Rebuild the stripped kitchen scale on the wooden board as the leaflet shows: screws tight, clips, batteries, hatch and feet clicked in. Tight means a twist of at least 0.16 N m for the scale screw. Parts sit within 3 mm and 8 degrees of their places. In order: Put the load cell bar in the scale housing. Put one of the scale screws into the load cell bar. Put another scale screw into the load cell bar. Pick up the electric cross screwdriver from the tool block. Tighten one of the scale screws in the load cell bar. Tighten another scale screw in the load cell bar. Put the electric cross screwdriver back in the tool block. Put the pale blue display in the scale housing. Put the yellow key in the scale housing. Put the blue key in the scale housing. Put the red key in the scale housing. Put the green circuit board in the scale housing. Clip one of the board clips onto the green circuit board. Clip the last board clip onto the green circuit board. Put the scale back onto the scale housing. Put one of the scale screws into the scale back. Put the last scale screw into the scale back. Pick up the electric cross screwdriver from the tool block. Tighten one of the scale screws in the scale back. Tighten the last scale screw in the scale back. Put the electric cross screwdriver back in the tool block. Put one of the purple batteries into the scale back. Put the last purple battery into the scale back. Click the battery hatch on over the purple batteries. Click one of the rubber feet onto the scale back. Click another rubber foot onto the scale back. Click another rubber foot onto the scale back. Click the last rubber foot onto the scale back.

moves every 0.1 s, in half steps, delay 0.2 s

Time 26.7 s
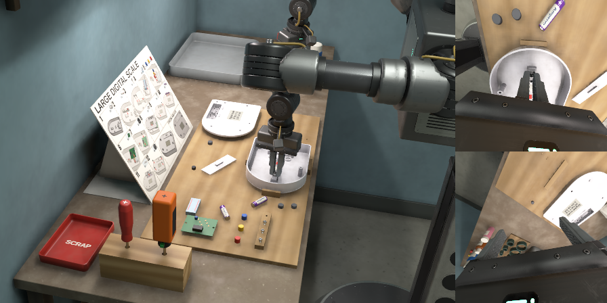C532 R558692671491599511421500439110e592597710 L544728573500600500407500536008e527627524

L500502498500502500515
L500500498500502500507
hold
L500500500
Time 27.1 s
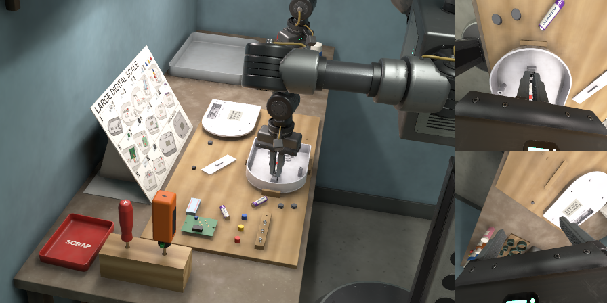C532 R558692671491599511421500439110e592597710 L544728573500600500407500537008e527628523

hold
hold
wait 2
L500486500
L500474496500500500505
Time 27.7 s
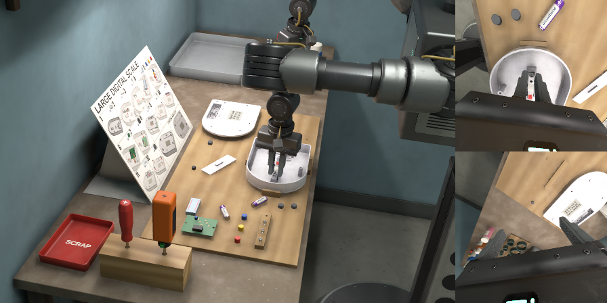C532 R558692671491599511421500439110e592597710 L544728573500600500407500537015e527628523

L495468476
L492472451
L486480423
L482490403
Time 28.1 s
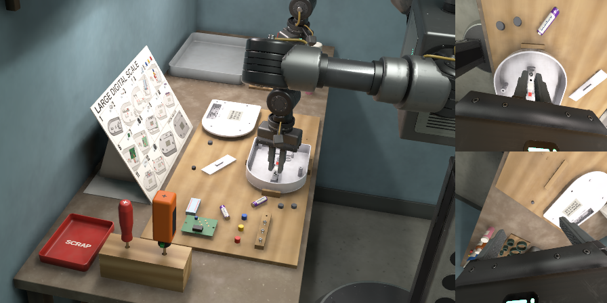C532 R558692672491599511421500439110e592597710 L543723570500600500407500537020e527624521

L481500396e513494396
L481508396e519498395
L481516400e523506396
L482520407
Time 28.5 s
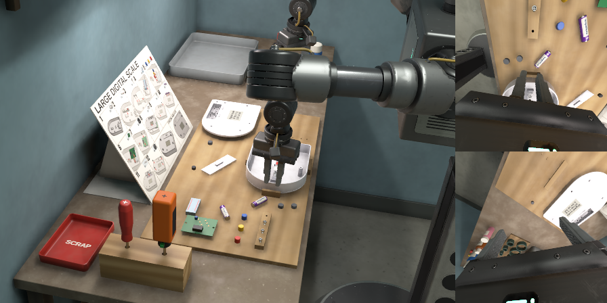C532 R558692671491599511421500439110e592597710 L540721552500600500407500537020e528622501

L484522419
L486520435
L492512455
L497508474
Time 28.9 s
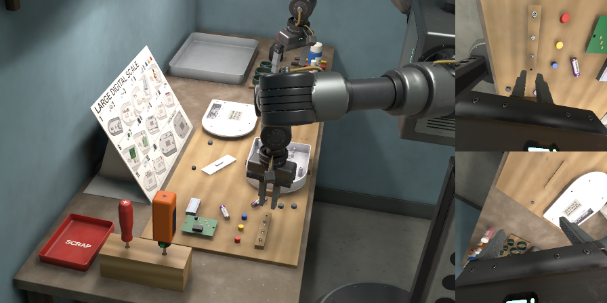C532 R558692671491599511421500439110e592597710 L536725533500600500407500537020e533624481

L499508490
L500510498
hold
hold
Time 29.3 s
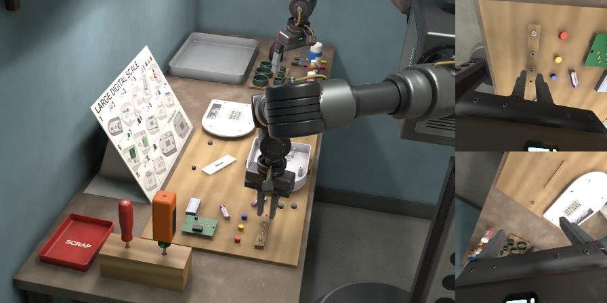C532 R558692671491599511421500439110e592597710 L535727526500600500407500537020e536626475

hold
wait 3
L500500500500498500500
hold
L500500500
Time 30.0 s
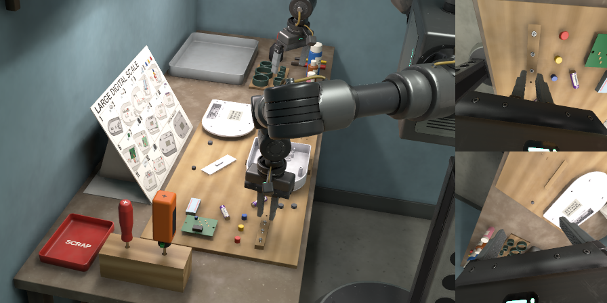C532 R558692671491599511421500439110e591597710 L535728526500600500407500537020e536626475

hold
hold
L500514496
L499526494
L499520494
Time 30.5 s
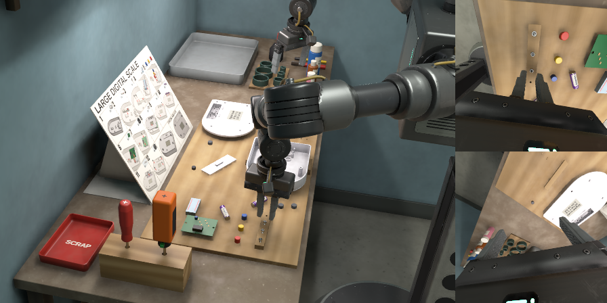C532 R558692671491599511421500439110e591597710 L535728526500600500407500536020e536626475

hold
hold
L500500500500500502480
L500500500
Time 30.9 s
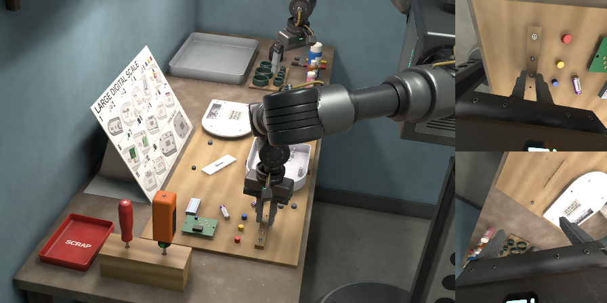C532 R558692671491599511421500439110e591597710 L535732525500600500407500536020e536629474

hold
hold
hold
hold
hold
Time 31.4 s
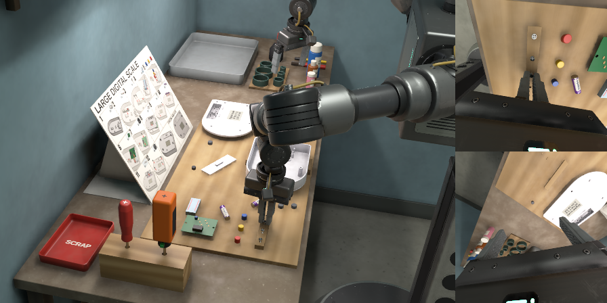C532 R558692671491599511421500439110e592597710 L535732525499600500407499536008e536629474

hold
L500484500
L500468500e502474500
L500460500e502464502
L503462506e500468504
L508468529
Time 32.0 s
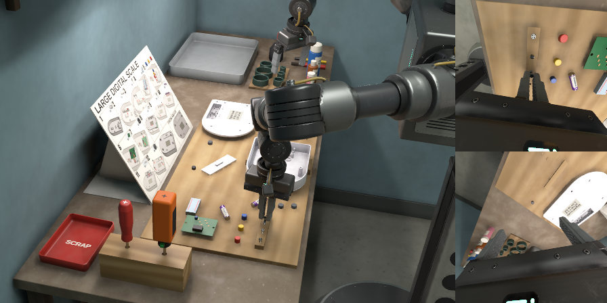C532 R558692671491599511421500439110e592597710 L535729525499600500407499536008e537627474

L511474557
L515474587
L519470606
L522472616
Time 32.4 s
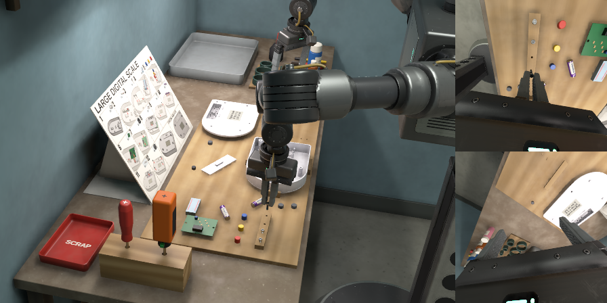C532 R558692671491599511421500439110e591597710 L536721533499600500407499536008e535621479

L524482614e477486620
L524494610e485492619
L521504608e492502616
L518510595
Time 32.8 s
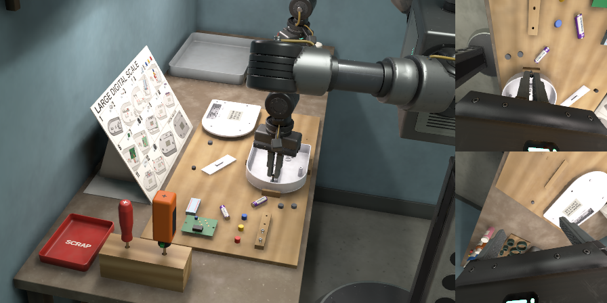C532 R558692672491599511421500439110e591597710 L541716557499600500407500536008e528618503

L516512577
L511514553
L508518529
L501520512
